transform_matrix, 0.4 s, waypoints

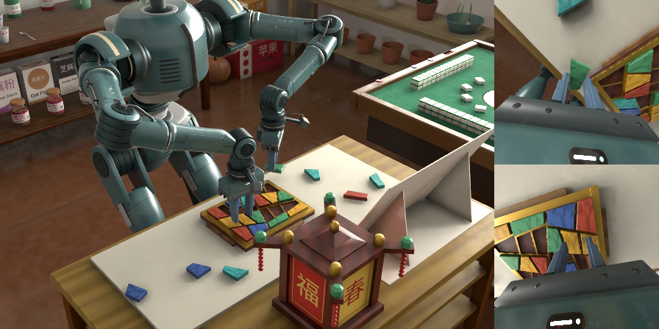R 441 -124 57, 0 0 -100, -17 -99 0, 34. L 348 107 62, 0 0 -100, 52 -85 0, 27. Base. Camera 1298 -1035 991, -57 62 -53, 74 67 -1
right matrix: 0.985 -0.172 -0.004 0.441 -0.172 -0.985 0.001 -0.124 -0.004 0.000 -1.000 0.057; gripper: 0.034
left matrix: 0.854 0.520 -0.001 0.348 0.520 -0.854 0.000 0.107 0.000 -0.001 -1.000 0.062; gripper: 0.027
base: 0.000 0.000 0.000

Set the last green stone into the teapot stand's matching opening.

right matrix: 1.000 -0.006 -0.001 0.435 -0.006 -1.000 0.004 -0.270 -0.001 -0.004 -1.000 0.064; gripper: 0.042
left matrix: 0.661 0.751 -0.005 0.376 0.751 -0.661 -0.004 0.027 -0.007 -0.001 -1.000 0.075; gripper: 0.023
